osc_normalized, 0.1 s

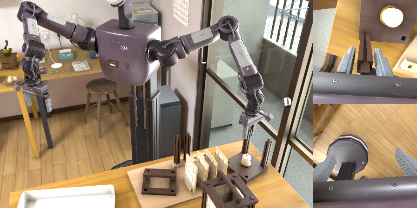R 451 -256 1077, 0 0 -100, 0 -100 0, 110. L 76 652 945, 0 0 -100, 87 -49 0, 34. Base. Camera 1355 784 1879, -76 -37 -53, -43 90 -1

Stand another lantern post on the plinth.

[0.000, 0.000, 0.000, 0.000, 0.000, 0.000, -1.00, 0.001, 0.001, 0.062, 0.000, 0.000, 0.000, 0.38, 0.000, 0.000, 0.000]
